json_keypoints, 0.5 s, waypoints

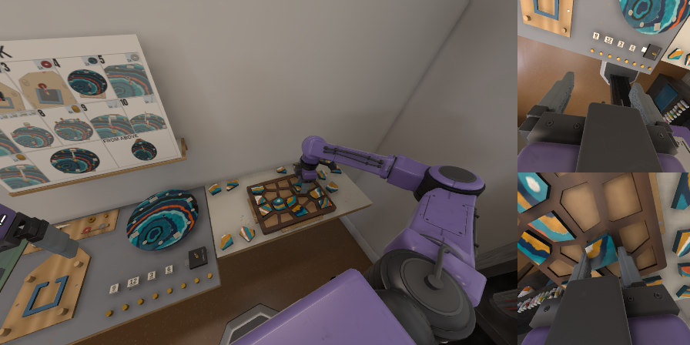R 469 -410 50, 0 0 -100, 92 -40 0, 46. L 373 276 312, 0 0 -100, 0 -100 0, 94. Base. Camera 122 -35 631, 62 -30 -72, -43 -90 0
{"right": {"points": [469.2, -410.4, 170.0, 438.8, -396.6, 50.2, 499.2, -423.1, 49.9]}, "left": {"points": [372.8, 275.6, 432.1, 372.8, 218.6, 312.1, 372.8, 332.6, 312.1]}, "base": [0.0, 0.0, 0.000]}

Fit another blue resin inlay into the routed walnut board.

{"right": {"points": [469.4, -410.4, 154.7, 443.2, -398.4, 34.8, 495.5, -421.4, 34.6]}, "left": {"points": [372.2, 276.2, 431.4, 372.2, 219.3, 311.4, 372.1, 333.3, 311.4]}, "base": [0.0, 0.0, 0.001]}
